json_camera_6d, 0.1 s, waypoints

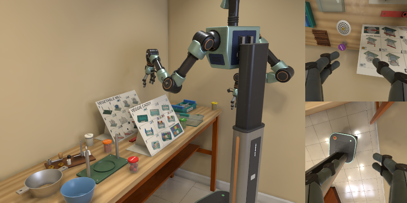R 646 42 1890, -7 97 24, 67 -13 73, 71, tips 0 -45 145, 12 44 146, -12 44 147. L -34 -134 1805, -14 86 50, -56 35 -75, 71, tips 0 44 145, 12 -44 147, -12 -44 147. Base. Camera 1520, -3 -97 -26
{"right": {"position": [0.646, 0.042, 1.890], "rotation": [-0.735, -0.209, 0.645, 0.674, -0.131, 0.727], "gripper": 0.071, "thumb": [0.000, -0.045, 0.145], "index": [0.012, 0.044, 0.146], "middle": [-0.012, 0.044, 0.147]}, "left": {"position": [-0.034, -0.134, 1.805], "rotation": [0.817, 0.381, -0.434, -0.561, 0.348, -0.751], "gripper": 0.071, "thumb": [0.000, 0.044, 0.145], "index": [0.012, -0.044, 0.147], "middle": [-0.012, -0.044, 0.147]}, "base": [0.000, 0.000, 0.000]}

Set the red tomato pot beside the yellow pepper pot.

{"right": {"position": [0.647, 0.041, 1.888], "rotation": [-0.735, -0.210, 0.644, 0.674, -0.133, 0.726], "gripper": 0.071, "thumb": [0.000, -0.045, 0.145], "index": [0.012, 0.044, 0.146], "middle": [-0.012, 0.044, 0.147]}, "left": {"position": [-0.034, -0.134, 1.804], "rotation": [0.817, 0.381, -0.433, -0.561, 0.350, -0.750], "gripper": 0.072, "thumb": [0.000, 0.045, 0.145], "index": [0.012, -0.044, 0.147], "middle": [-0.012, -0.044, 0.147]}, "base": [-0.014, 0.049, 0.041]}
